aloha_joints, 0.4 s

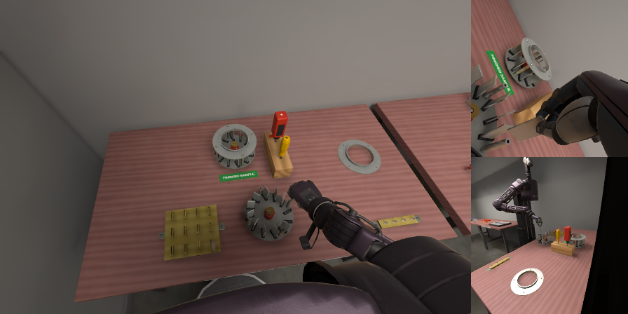R joints -36 49 -9 131 -9 -40 34, 323 -249 200, 29 -18 -94, 92 31 23, 0, tips 13 34 104, 20 45 105, 5 45 106, -9 35 47, -18 35 43. Torso joints 909. Base. Head -14 56. Camera 117 -20 798, 54 -13 -83, -23 -97 0
[-0.628, 0.851, -0.153, 2.280, -0.150, -0.706, 0.601, 0.00, 0.013, 0.034, 0.104, 0.020, 0.045, 0.105, 0.005, 0.045, 0.106, -0.009, 0.035, 0.047, -0.018, 0.035, 0.043, 0.909, 0.000, 0.000, 0.000, -0.236, 0.986]

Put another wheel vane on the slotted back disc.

[-0.578, 0.700, -0.199, 2.007, -0.264, -0.494, 0.586, 0.00, 0.014, 0.049, 0.099, 0.018, 0.039, 0.103, 0.005, 0.037, 0.101, -0.009, 0.035, 0.047, -0.018, 0.035, 0.043, 0.909, 0.000, 0.000, 0.000, -0.236, 0.986]
